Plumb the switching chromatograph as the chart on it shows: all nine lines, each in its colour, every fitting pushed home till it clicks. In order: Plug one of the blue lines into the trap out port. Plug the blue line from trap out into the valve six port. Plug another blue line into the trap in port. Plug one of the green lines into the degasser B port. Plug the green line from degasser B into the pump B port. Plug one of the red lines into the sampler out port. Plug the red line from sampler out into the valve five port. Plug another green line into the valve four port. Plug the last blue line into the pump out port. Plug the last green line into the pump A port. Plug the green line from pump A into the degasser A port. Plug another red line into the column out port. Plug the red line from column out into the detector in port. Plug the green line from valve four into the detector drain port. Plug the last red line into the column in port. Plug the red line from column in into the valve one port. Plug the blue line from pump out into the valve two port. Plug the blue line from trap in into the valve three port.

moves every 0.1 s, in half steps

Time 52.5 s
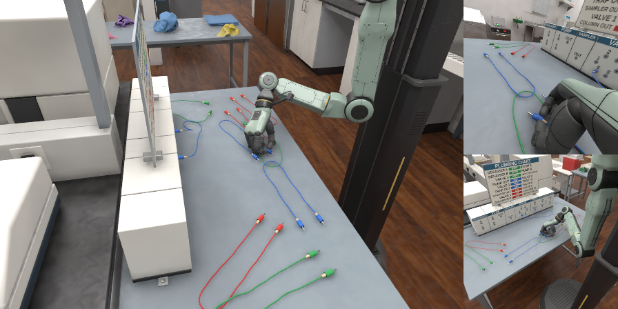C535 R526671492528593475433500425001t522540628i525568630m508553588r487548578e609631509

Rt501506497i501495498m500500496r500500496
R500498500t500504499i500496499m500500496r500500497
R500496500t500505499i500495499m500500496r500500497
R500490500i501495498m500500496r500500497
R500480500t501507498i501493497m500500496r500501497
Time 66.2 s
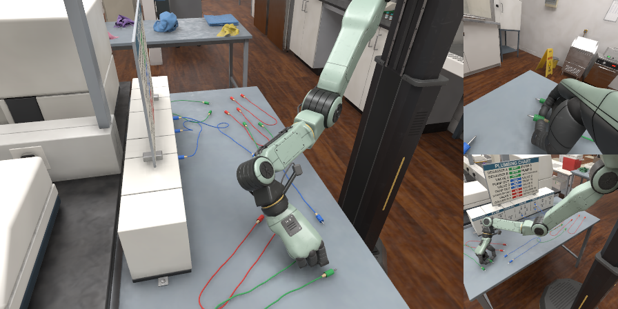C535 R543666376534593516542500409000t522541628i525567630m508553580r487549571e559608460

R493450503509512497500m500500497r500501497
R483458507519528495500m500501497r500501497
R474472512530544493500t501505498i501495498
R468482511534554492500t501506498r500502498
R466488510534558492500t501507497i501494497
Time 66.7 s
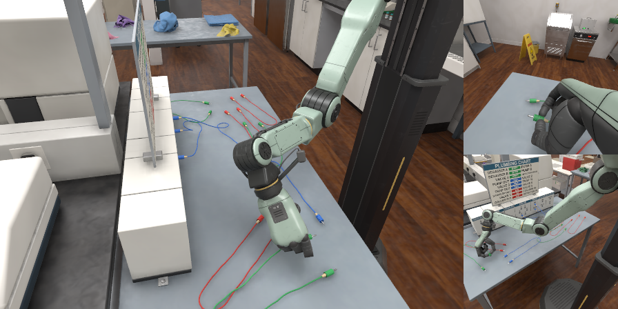C535 R537657379546586522507521403000t523541628i525567630m508554576r487551567e559609462

R464490510534562492500t501508496i501493496
R462492510532564491500t501508496i501492496
R462492508528564493500
R462490508525564494500t502509496i502491496
R464492506525566494500
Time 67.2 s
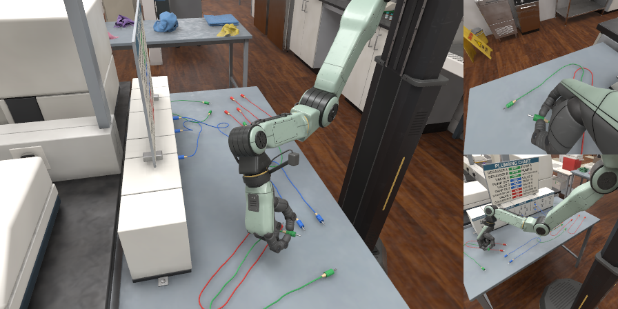C535 R528654381564576510455548424000t523542628i525567630m508554576r487552567e558610465

R464492506523566494500
R462492506519568495500
R462494506517568495500
R465496504515568495500
R463494502515570496500
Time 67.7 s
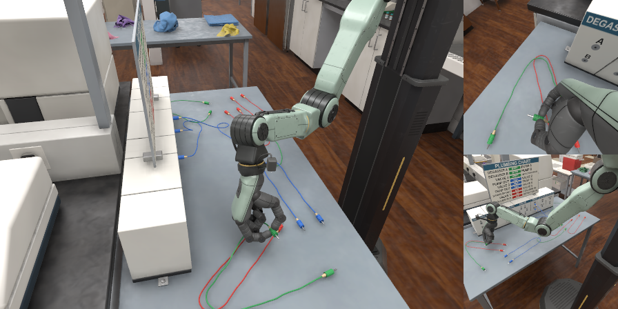C535 R517652381565573479424561475000t523542628i525567630m508554576r487552567e559612467

R463494502513570496500
R463494502511570496500
R465496504509570497500
R465496504508570499500
R465498504508570499500
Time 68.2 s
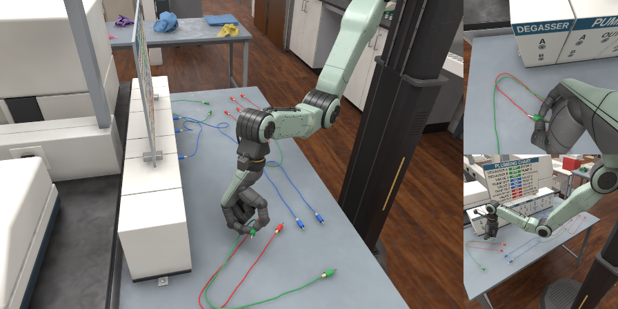C535 R506651380542575448429563532000t523542628i525567630m508554576r487552567e560612467

R465498502506570499500
R465498502504570501500
R465498504504570503500
R466498506504572503500
R468500507503570505500
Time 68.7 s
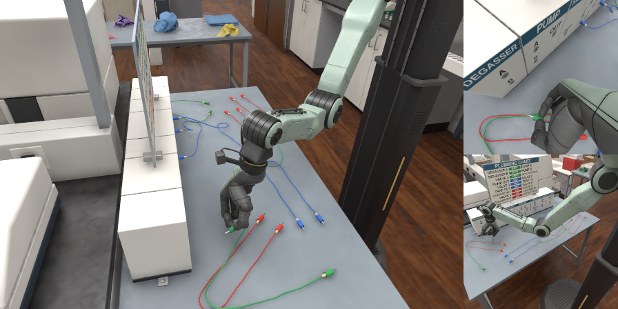C535 R495650381501577436465560572000t523542628i525567630m508554576r487552567e561610463

R468504509503564507500
R466510506503556507500
R461520501501538504500
R460530497500518502500
R468526496500506500500
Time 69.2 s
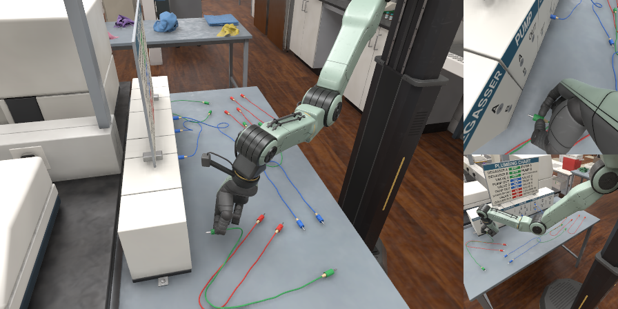C535 R484656382475577441491558581000t523542628i525567630m508554576r487552567e558605458

R482516499
R492506501
Ri500493497m500500499
Rt501506498i500496498
Rt501504499i500497499
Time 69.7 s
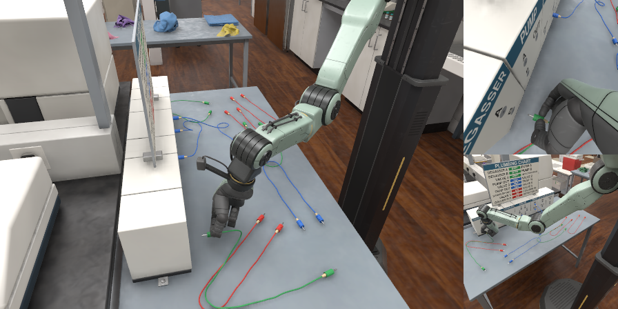C535 R482657382475577441491558581000t523542628i525567631m508554576r487552567e556604457

R500500500t501504498
R494500497
R487498496500500502500i501496498
R477498494500498502500
R469500493500498502500
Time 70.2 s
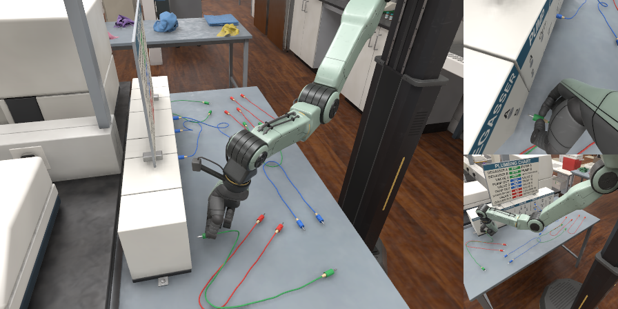C535 R478657380475577441490558580000t524542628i525568631m508554575r487552567e555602456

R471498493500498502500
R480498497t500505498i501495497m500500501
R486498498t500504499
R488500498
hold
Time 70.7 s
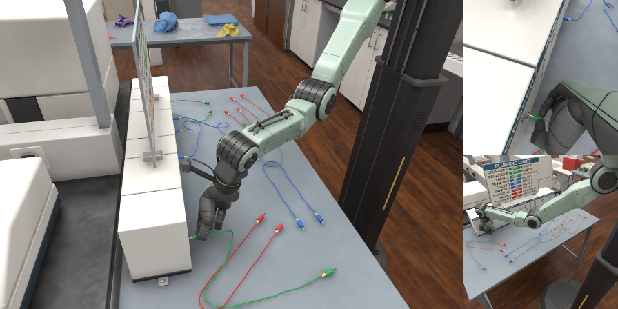C535 R473657379475577441489558580000t524541628i525567631m508554576r487552567e551598454

R494500499i500496498
Rt501505498
Rt501506497i501495497
Rt501507497i501494497
Ri501493497
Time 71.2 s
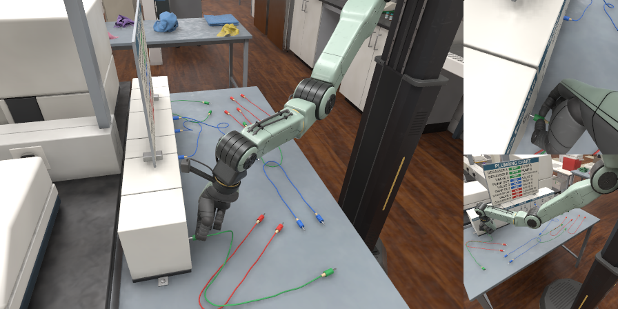C535 R473657379475577441489558580000t523542628i525567631m508554576r487552567e550597454

Rt502510495i502490495r500499501
R498500500500496500500t503517491i504484490m500500501
R498500502500492500500t503522488i504480487
R494500501m499500500
R488500498t503523487i505479486m500500499
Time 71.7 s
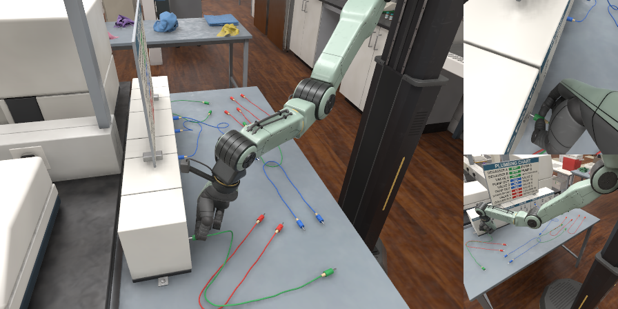C535 R473657379477577440486558580000t523543628i525567631m508554577r487551568e550598454

R482500497
R478498496r500501499
R476498496
R474498496
hold
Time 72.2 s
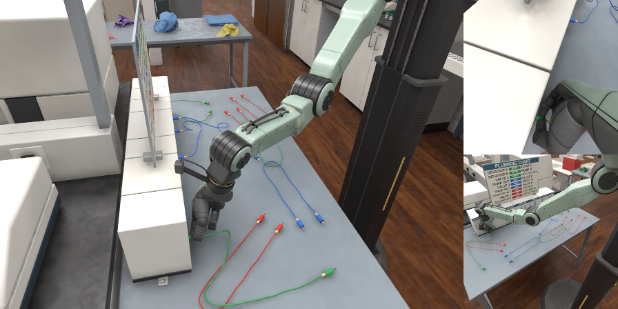C535 R470657379477577440486558580000t521543628i524567631m508554576r487552567e548594452

R484500497t504521487i505478485
hold
hold
R486498498t502511494i502488493
R488498498t501500500i500499500
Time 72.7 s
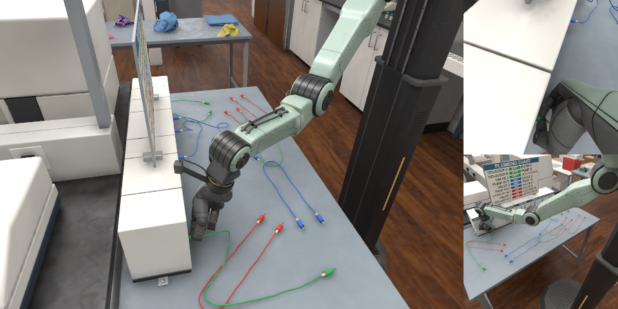C535 R470657379477577440486558580000t520543628i524567631m508554576r487552567e548594452

R490500498t500499500i500501500
R496500499t501499500
R506500503i500501500
R511494504t501499500i500501500
R520482512t500495500i499505500m500500501r500500501
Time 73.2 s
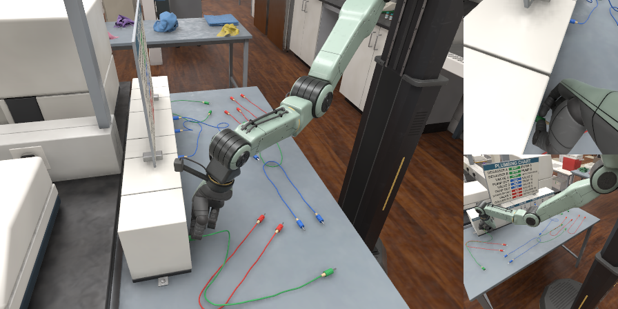C535 R470656379477577440486558580001t521541628i524569631m508554576r487552567e548596453

R527470519500498500500t501498500i500503499m500499504r500498504
R538460517498492500500t500496500i499505499m500499506r500498505
R545458510498482498500t501496501i500505500m500499508r500497507
R545470496498462498500i499505500m500500507r500499506
R544484483498442498500t501499501m500500506r500499506
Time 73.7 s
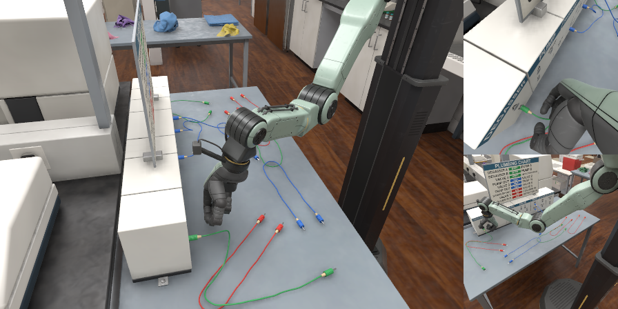C535 R482646381491576436470559575010t522535629i523577631m508553585r487549576e555604459

R542494481498430500500i500501500m500500504r500500504
R542498481496426501500m499500503r500499503
R544502481494426501500
R546500482493426503500r500500501
R548500482495426505500
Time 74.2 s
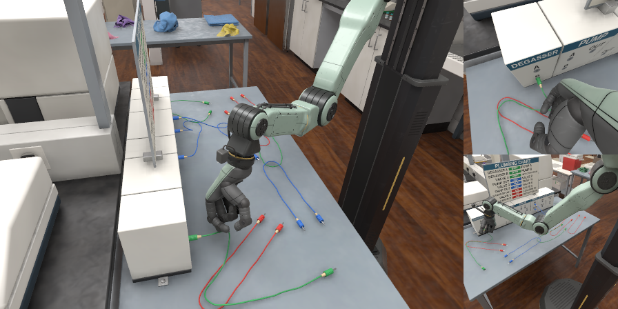C535 R496646376534574442429560536010t522536629i524578631m507553589r487548579e556608463

R547504484495426507500
R547504484492426509500
R547504484490426508500
R548504482490428508500
R546504482488428510500
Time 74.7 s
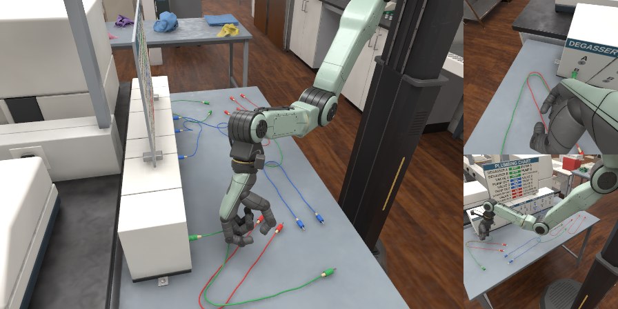C535 R510647372559575470419554476010t522536629i524578631m507553589r487549580e557609464

R546504482486428512500
R548506482486428512500
R548506480483428513500
R549506478481430513500
R550508478479432515500
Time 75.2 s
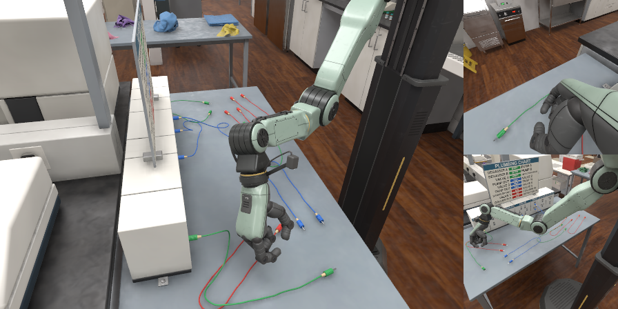C535 R524649368559581500450537422010t522536629i524578631m507553589r487549580e556606460

R550508478477432514500
R549510478473432514500
R549510476471434515500
R549512476471436515500
R545516477471442513500
